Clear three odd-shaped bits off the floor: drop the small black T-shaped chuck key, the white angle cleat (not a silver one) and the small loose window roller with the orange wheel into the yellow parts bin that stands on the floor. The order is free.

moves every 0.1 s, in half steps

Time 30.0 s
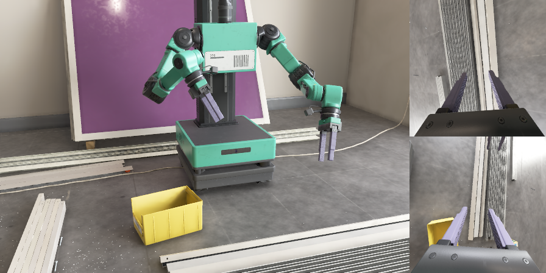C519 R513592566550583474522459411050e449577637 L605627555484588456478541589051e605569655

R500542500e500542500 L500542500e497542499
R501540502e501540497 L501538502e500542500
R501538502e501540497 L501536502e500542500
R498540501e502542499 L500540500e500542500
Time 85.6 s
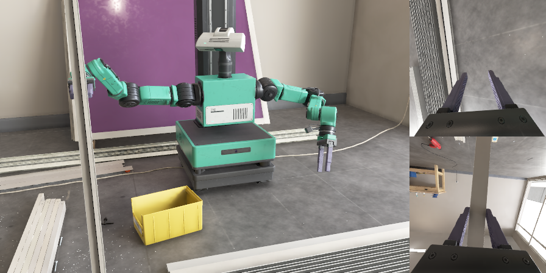C519 R409557522528509404596500528038e419583642 L620657602485588455478541588050e633603703

R482488537500496500500
R486486536500496500500
R487486533500496500500
R490484530503498501500
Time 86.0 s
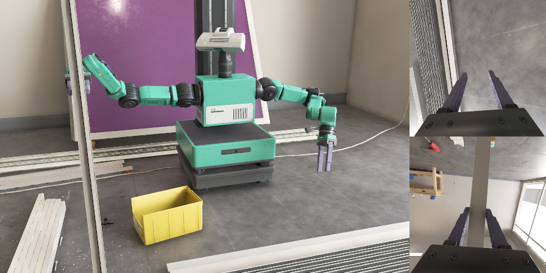C519 R405556530531512406595500531038e418583645 L620657602485588455478541588050e633603703

R491484527503500501500
R491486527503500501500
R490486528501498502500
R489486532501498502500
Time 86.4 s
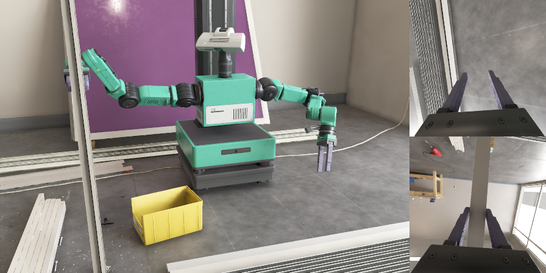C519 R403554536531517406595500531038e417583646 L620657602485588455478541588050e633603703

R487488537500498500500
R486490540500498500500
R486490540500496500500
R487490537
